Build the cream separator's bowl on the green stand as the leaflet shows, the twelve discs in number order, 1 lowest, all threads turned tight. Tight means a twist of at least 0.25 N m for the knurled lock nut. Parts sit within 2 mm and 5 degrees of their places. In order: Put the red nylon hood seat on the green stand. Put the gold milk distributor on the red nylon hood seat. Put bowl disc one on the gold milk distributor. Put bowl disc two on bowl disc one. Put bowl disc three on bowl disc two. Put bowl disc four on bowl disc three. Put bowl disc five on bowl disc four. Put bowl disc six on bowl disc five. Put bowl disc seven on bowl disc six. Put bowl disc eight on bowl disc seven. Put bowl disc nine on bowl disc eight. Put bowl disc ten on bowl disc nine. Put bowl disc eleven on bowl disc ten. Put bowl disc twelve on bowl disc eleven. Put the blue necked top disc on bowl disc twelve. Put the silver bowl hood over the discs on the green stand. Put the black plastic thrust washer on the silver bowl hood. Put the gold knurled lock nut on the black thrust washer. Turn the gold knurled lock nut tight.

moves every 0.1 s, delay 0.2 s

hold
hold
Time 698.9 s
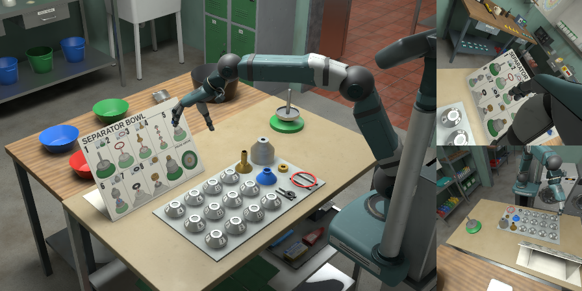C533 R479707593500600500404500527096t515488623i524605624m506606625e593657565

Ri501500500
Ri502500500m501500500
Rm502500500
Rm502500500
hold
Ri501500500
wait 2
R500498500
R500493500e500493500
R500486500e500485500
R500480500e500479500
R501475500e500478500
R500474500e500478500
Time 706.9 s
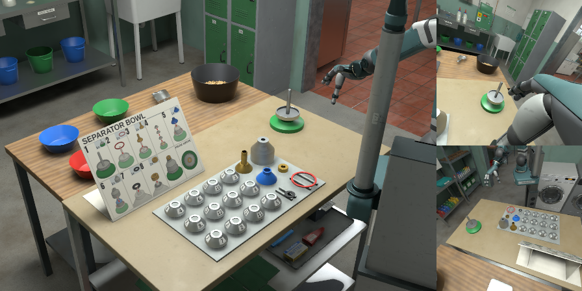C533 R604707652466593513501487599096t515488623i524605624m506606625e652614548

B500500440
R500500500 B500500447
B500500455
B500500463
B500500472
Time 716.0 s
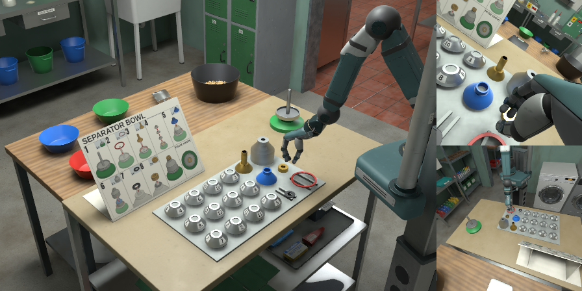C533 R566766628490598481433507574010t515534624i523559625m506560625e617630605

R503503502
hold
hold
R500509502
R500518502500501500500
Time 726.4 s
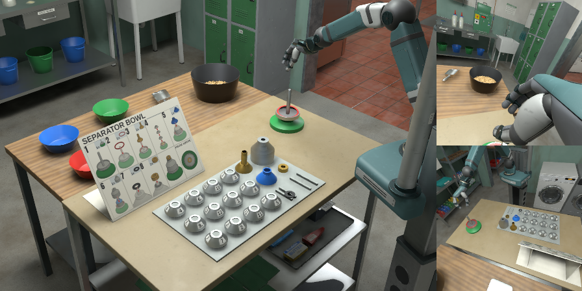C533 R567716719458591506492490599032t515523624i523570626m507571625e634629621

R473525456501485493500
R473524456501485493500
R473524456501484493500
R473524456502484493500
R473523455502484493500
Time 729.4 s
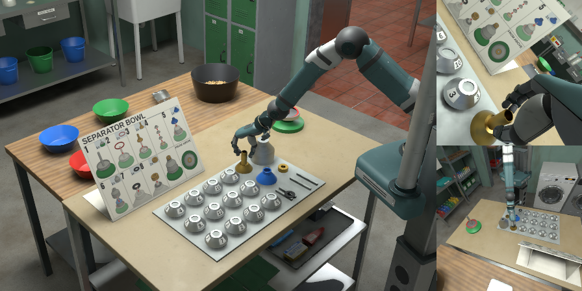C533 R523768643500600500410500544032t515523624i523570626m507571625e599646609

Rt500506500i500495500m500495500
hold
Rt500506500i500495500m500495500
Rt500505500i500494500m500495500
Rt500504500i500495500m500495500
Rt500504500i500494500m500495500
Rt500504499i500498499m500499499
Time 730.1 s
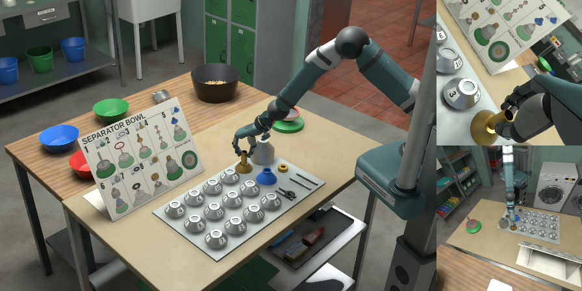C533 R523768643500600500410500544018t515530625i523563626m507564625e599646609

Rt501511496i499495498m499496498
Rt502519494i499492497m499493497
Rt502520493i499491497m499492497
Ri498490497m500491497
Ri498489496m500491496
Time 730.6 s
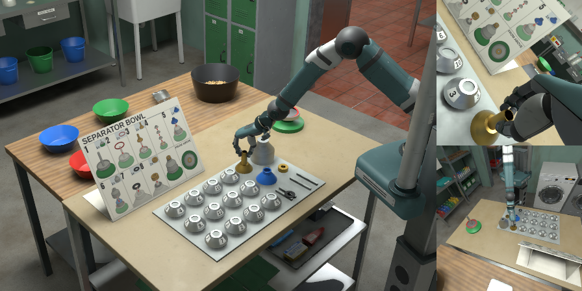C533 R523768643500600500410500544014t515532624i524562625m506562625e599646609

R500496500
R500489500
R500487500
hold
R500497500
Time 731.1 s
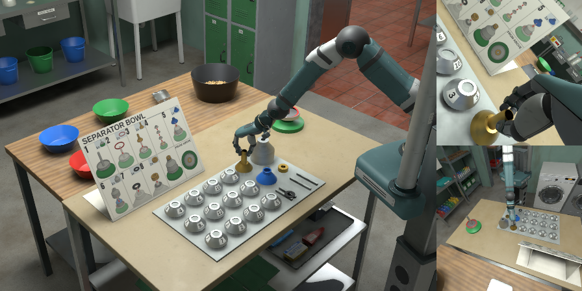C533 R523766643500600500410500544014t515533624i524561625m506562625e600645609

hold
hold
R501487500
R501474502500501500500
R505461508500502500500
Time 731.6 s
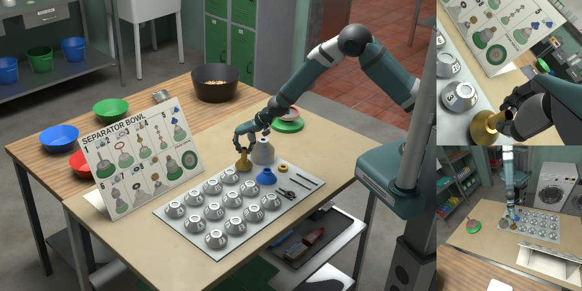C533 R523764643500600500410500544014t515533624i524561625m506562625e601644608

R510454515500503500500
R515455524500505500500
R520461533500507499500
R523469539500509499500
R525474543500510500500
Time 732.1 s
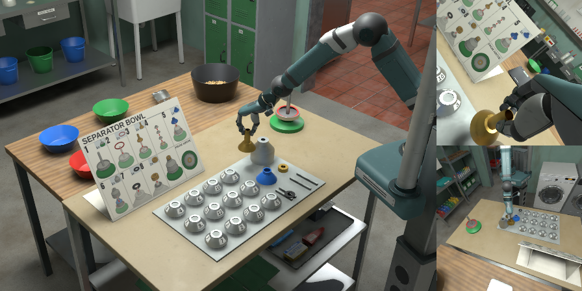C533 R527745649499600501413499549014t515532624i524561625m506562625e611633606

R527478545500510500500
R528479546500509500500
R528480546501509500500
R528482547501510500500
R529484548500510500500
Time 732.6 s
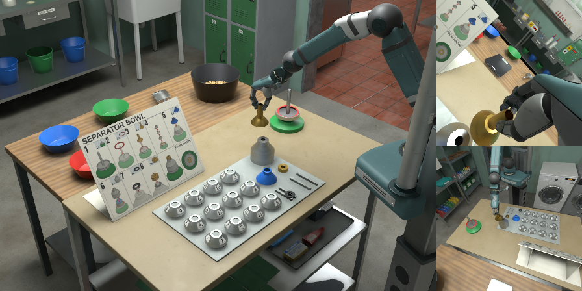C533 R540731671500600500422500563014t515532624i524561625m506562625e621629610

R529486548500510500500
R529489548501509500500
R530492548501509500500
R530496549500509499500
R530498549500509500500
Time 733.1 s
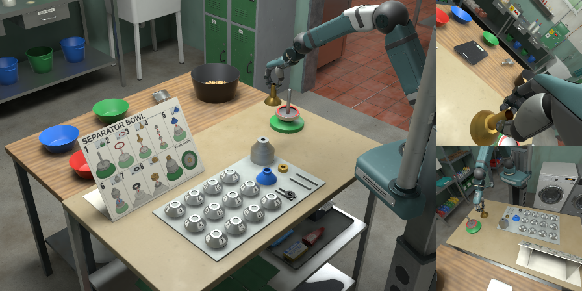C533 R556723698500600501436499577014t515533624i524561625m506562625e628630618

R530502548501509500500
R528505545501508500500
R523506536501506500500
R516506525501504500500
R509503512
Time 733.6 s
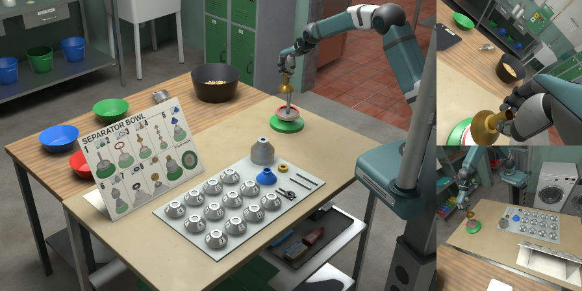C533 R571724722500600501449499586014t515533624i524561625m506562625e630637630

hold
hold
R501499500
hold
hold
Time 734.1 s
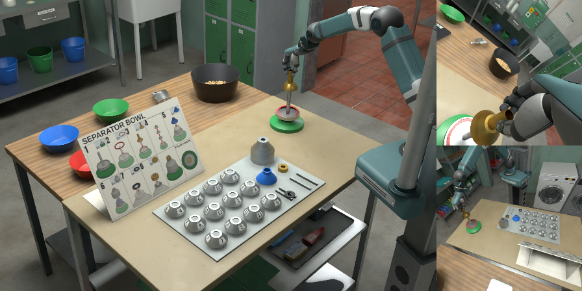C533 R574725727500600501451499587014t515532624i524561625m506562625e630638632

R501499510500501500500t503519494
R502499522
R503501535500502499500
R504505542501503499500
R504520536
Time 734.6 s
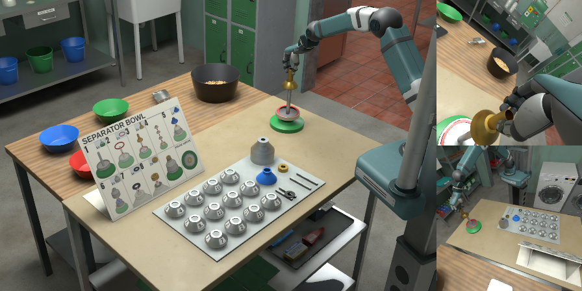C533 R575725731501600501452499588014t515532624i524561625m506562625e630641634

R504534526501502500500
R502542517
R501543510
R501536505
R501526502
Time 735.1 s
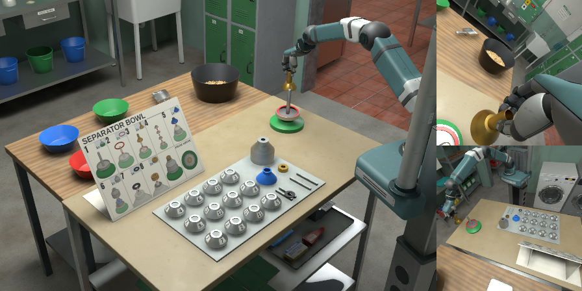C533 R576738748501600502455499590014t515532624i524561625m506562625e627657647

R501519500
R501515500
R500509500
R500502500
hold
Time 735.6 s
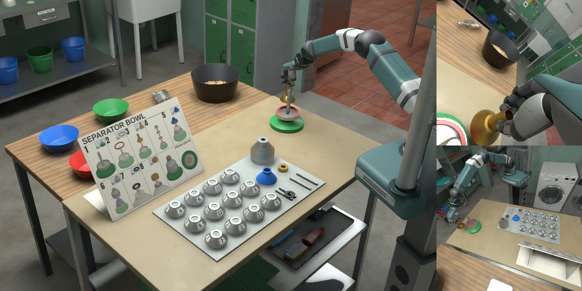C533 R577752749501600502456499590014t515532624i524561625m506562625e626665650

hold
R500500497
R500500493
R499499492
R499499494
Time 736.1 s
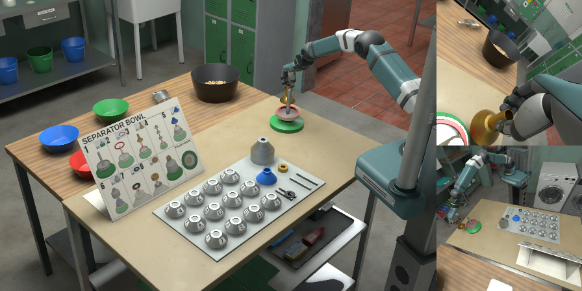C533 R576753748501600502455499590014t515532624i524561625m506562625e626664650

R500500497
hold
R500499499
hold
hold
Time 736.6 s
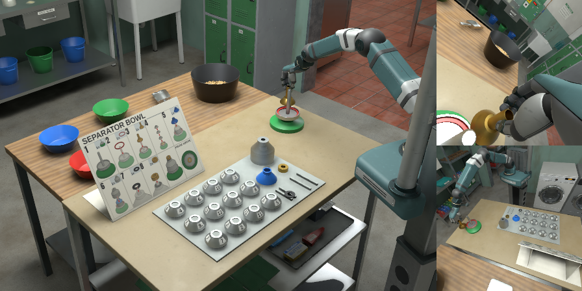C533 R576753746501600502455499589014t515532624i524561625m506562625e626662649

hold
R500487500
R500473501
R500459501
R501451499
R500448494
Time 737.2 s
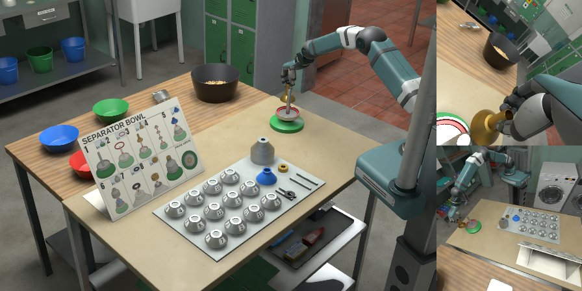C533 R576746746501600502455499589014t515532624i524561625m506562625e627658647

R499453485499499500500
R497470469499497499500
R495488457500496499500
R496499460500496500500
R497501471
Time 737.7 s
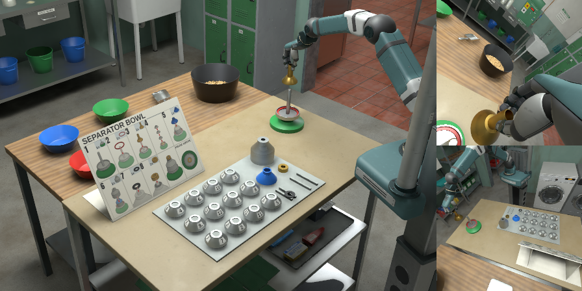C533 R576725740501600502454499589014t515532624i524561625m506562625e629646639

R498501486499499500500
R499500495
hold
hold
R500505501499501500500
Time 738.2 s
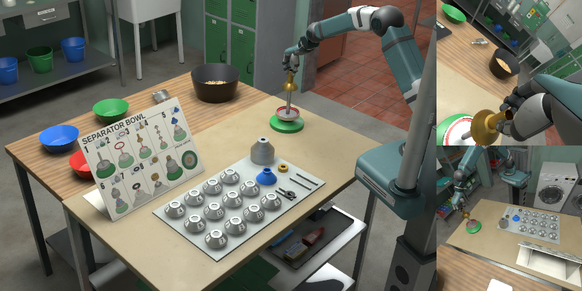C533 R574725727501600502450499587014t515532624i524561625m506562625e630638631

R500513501498502500500
R500519500
R500524500
R500529500
R500534500
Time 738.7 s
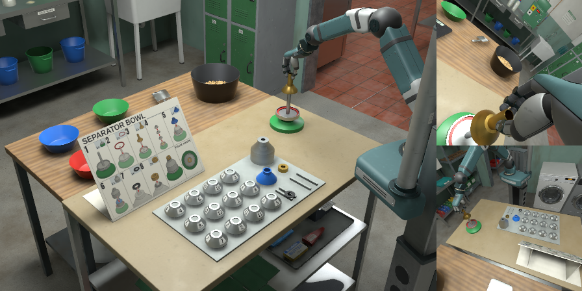C533 R574730727501600500451501587014t515532624i524561625m506562625e629640633

R500533500
R501531499
R501528499
R500525500
R500519500
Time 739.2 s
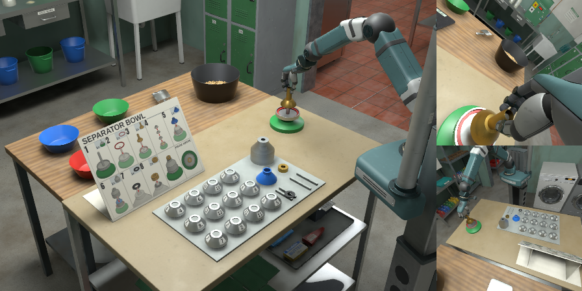C533 R574748727501600500451501587014t515532624i524561625m506562625e626648639

R500513500
R500506500
Rt503520493i497489496m500492497
hold
hold
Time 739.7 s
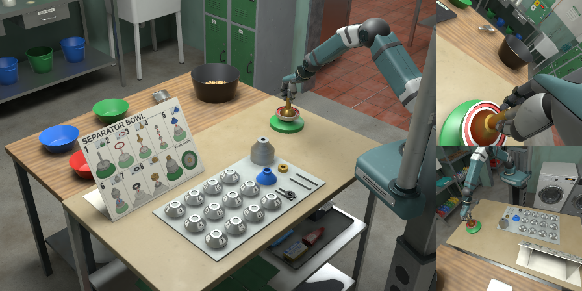C533 R574756727501600500451501587014t515532624i524561625m506562625e625651641

Rt501510497i499494498m500496498
Rt499500500i501500500m500499500
Rt500498500i501502500m500502500
Rt500496500i500504500m500504500
Rt500490500i500510500m500511500
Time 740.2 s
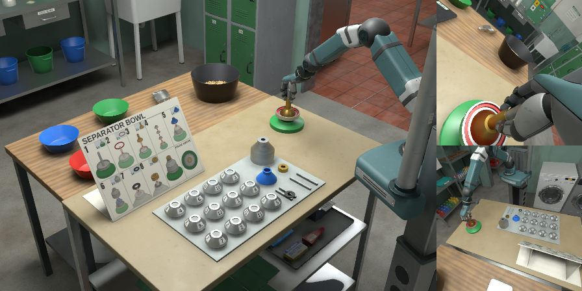C533 R574756727501600500451501587016t515531625i524562625m507563625e625651641

Rt500477499i500522500m500522500
Rt500473500i500527500m500526500
hold
hold
hold
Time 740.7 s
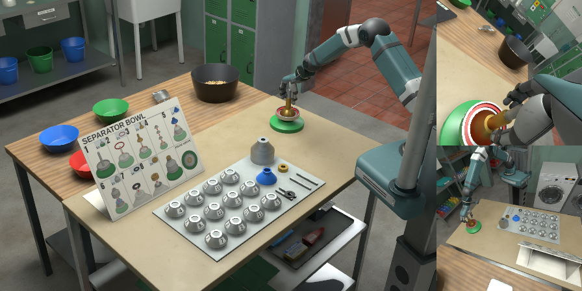C533 R574756727501600500451501587056t515511625i524582626m507583626e625651641

Rt500499500
hold
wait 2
R500494500
R500483500
R496478491500499500500
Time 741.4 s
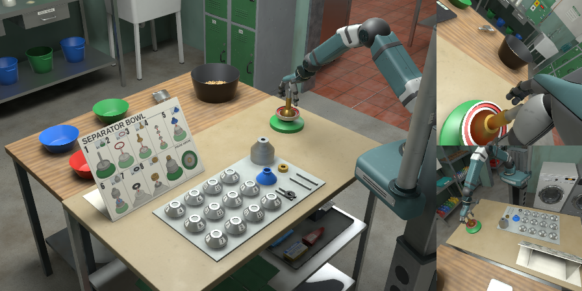C533 R574756727501600500451501587077t515500625i524593625m507593625e625651641

R489482476500496500500
R483492462500494500500
R480502456500493500500
R478507453500492500500
R477509452500492500500
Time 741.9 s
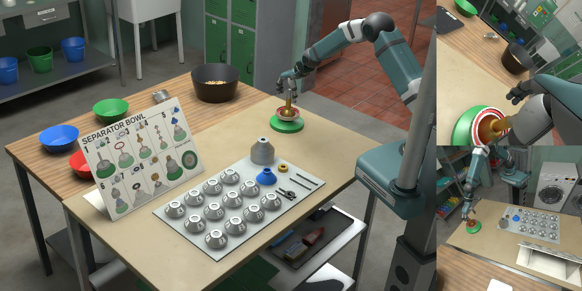C533 R569748715501600500446500584077t515500625i524593625m507593625e624642633

R477510451500492500500
R477510452500492500500
R476509452500491500500
R476509451500491500500
R477509451499491500500
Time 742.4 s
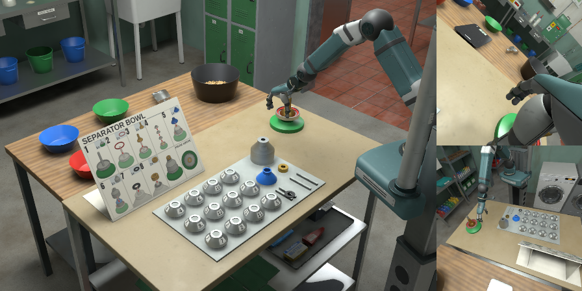C533 R557753690500600501434500575077t515500625i524593625m507593625e619638624

R477510451499491500500
R477510451500490500500
R476509451500490500500
R477509451500490500500
R477509451500490500500
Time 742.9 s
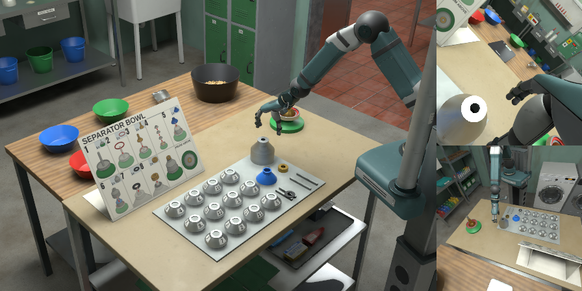C533 R547758668500600501422500563077t515500625i524593625m507593625e614637617

R477510451500490500500
R477509451500489500500
R477509450500489500500
R477509450500490501500
R477509450499490501500
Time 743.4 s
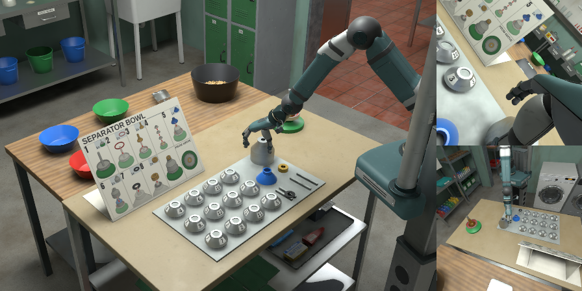C533 R533763640500600501411500545077t515500625i524593625m507593625e605639606

R477509451499490500500
R477509451500489500500
R478510450500489500500
R478509451500490501500
R479509452499491501500
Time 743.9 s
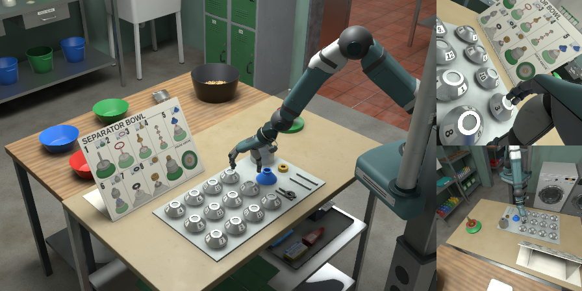C533 R522768617500600501404500528077t515500625i524593625m507593625e598642598

R481507458499492501500
R486506468500494500500
R492503480500496500500
R497501491
hold
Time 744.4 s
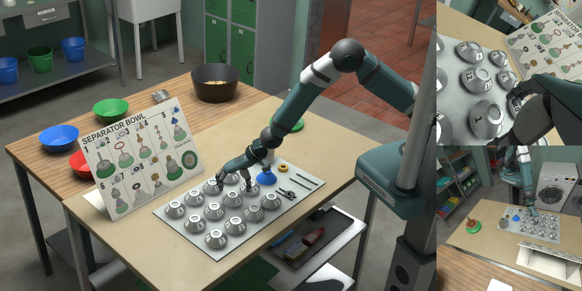C533 R512773595499600500401499513077t515500625i524593625m507593625e591648588

hold
hold
R500508500500500499500
R501516501500500497500
R500519501
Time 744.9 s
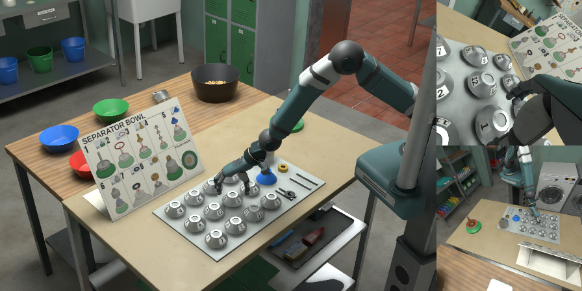C533 R511773593499600500401499511077t515500625i524593625m507593625e591648587

R500516500
R501513500
R500509500
R500505500
R500502500
